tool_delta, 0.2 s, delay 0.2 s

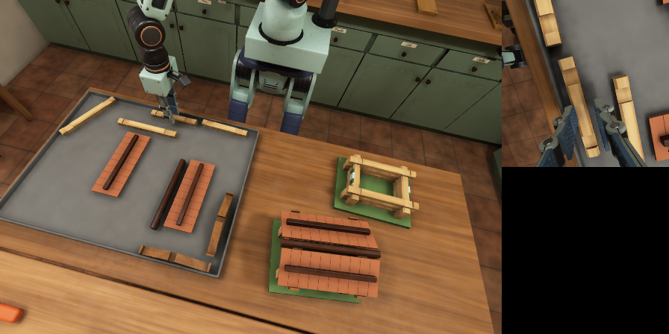R -205 625 540, 0 100 0, -23 0 -97, 26. Base. Camera 671, 7 87 49, 100 -8 0

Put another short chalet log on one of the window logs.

R500498509500500500500
